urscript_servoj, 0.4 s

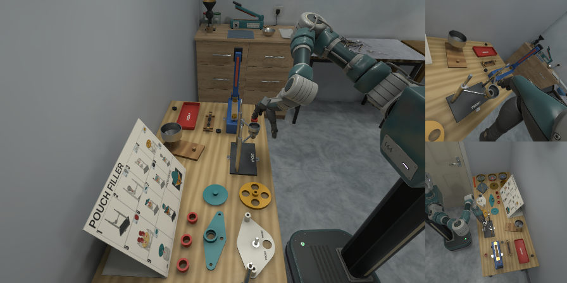R joints 122 48 -117 129 -99 106 -39, 430 -211 230, 1 -2 -100, 39 -92 2, 96, tips 15 -17 120, 21 110 122, 4 111 123, -13 112 119, -28 109 99. Torso joints 632. Base. Camera 639 461 734, -2 -76 -65, -100 3 0
servoj([2.1238, 0.8378, -2.0479, 2.2537, -1.7263, 1.8455, -0.6761])
rq_move(0)
set_thumb([0.015, -0.017, 0.120])
set_index([0.021, 0.110, 0.122])
set_middle([0.004, 0.111, 0.123])
set_ring([-0.013, 0.112, 0.119])
set_little([-0.028, 0.109, 0.099])
set_torso([0.632])
set_base([0.000, 0.000, 0.0000])

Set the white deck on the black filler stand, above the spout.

servoj([2.0313, 0.4249, -2.0393, 2.1770, -1.5573, 1.7534, -0.3017])
set_index([0.021, 0.112, 0.121])
set_middle([0.004, 0.112, 0.123])
set_base([0.000, 0.000, 0.0001])
